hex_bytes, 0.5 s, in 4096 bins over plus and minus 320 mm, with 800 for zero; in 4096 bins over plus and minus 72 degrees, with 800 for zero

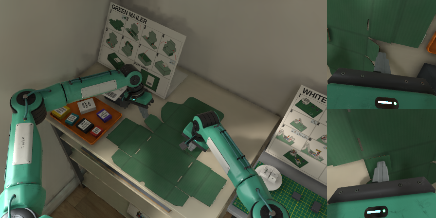R 109 1076 656, -17 98 13, -79 -21 58, 0. L -80 1047 798, 22 96 -16, -78 28 56, 0. Base. Camera 1896, 0 78 62, 100 0 0

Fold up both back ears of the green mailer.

7FE7FF801800800800FFF7FD6C58128087F7806FFF8007FE7FC
